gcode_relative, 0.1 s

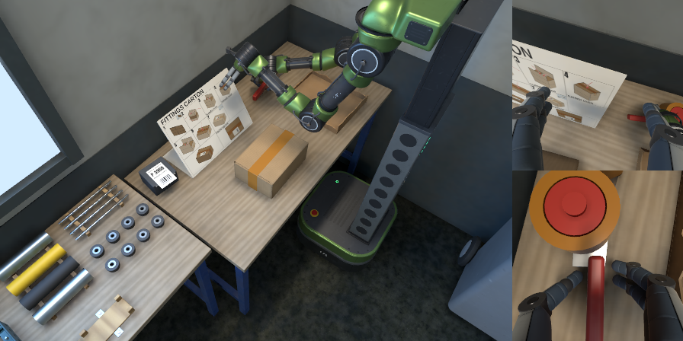R 652 -49 35, 5 -37 -93, -97 -24 5, 41, tips 0 -30 145, 12 28 146, -12 29 147. L 652 198 272, 49 9 -87, 18 -98 0, 126, tips 0 75 145, 12 -74 147, -12 -74 147. Base. Camera -184 1178 1368, 34 -47 -82, -81 -59 1

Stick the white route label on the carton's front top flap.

T1 G91 G1 X0.0 Y0.0 Z2.0 A0.0 B0.0 C0.0 S41.4
